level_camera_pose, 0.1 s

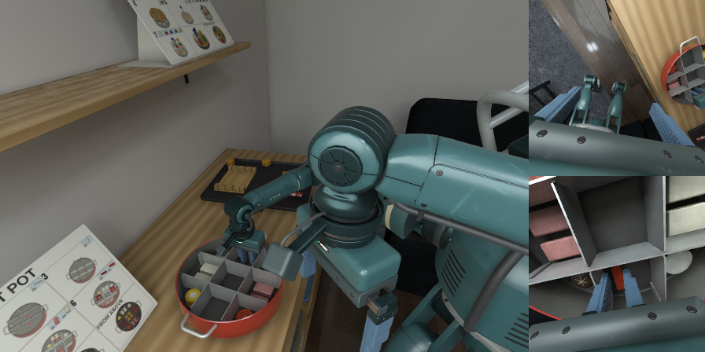R -88 675 625, 3 100 8, -92 0 40, 21. L 68 323 226, 0 100 0, -44 0 90, 110. Base. Camera 725, -3 52 85, 100 6 0
R478669406503600508408500540021 L517581306500600500456500590110 B500500500

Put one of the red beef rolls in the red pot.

R478659407503600508409500540021
